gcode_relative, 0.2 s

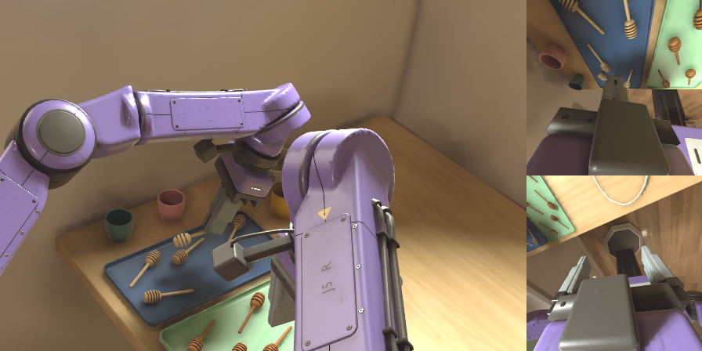R 420 53 1156, 0 0 -100, 0 -100 0, 94. L 523 481 947, -38 8 -92, -14 -99 -2, 3. Camera 94 -382 1757, 41 69 -59, 89 -44 9

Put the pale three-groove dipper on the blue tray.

T2 G91 G1 X-9.6 Y-5.9 Z-20.9 A0.3 B7.6 C-0.7 S0.0
